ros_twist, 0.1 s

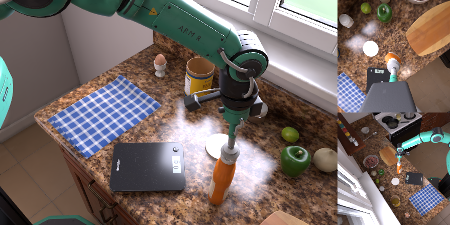R 649 34 212, 10 0 -99, 19 -98 2, 40. Camera 477 -347 769, 4 67 -74, 100 -4 2

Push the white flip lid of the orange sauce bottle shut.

twist: {linear: {x: 0.001, y: 0.000, z: -0.045}, angular: {x: 0.01, y: 0.06, z: -0.01}}
gripper: {position: 0.040}
